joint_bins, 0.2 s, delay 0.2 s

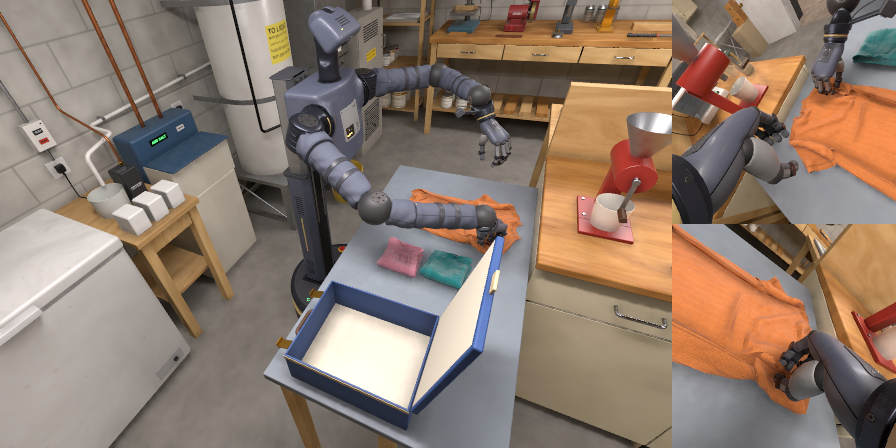R joints 67 26 -81 59 107 -50 -57, 635 -89 20, 2 7 -100, 27 96 7, 11, tips 16 37 122, 21 61 124, 4 64 124, -13 61 122, -28 62 109. L joints 84 47 -83 101 74 -58 22, 584 144 192, 0 0 -100, -82 57 0, 39, tips 15 -20 124, 21 -74 125, 4 -74 125, -13 -75 122, -27 -77 109. Torso joints 691. Base. Camera 637 -1046 854, -39 66 -64, 89 45 -9

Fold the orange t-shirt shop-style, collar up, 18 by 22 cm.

127 128 130 127 130 127 125 21 128 129 128 128 128 128 128 128 128 128 127 128 128 128 128 128 128 128 128 128 128 128 105 128 128 128 128 128 128 128 128 128 128 128 128 128 128 128 128 128 128 128
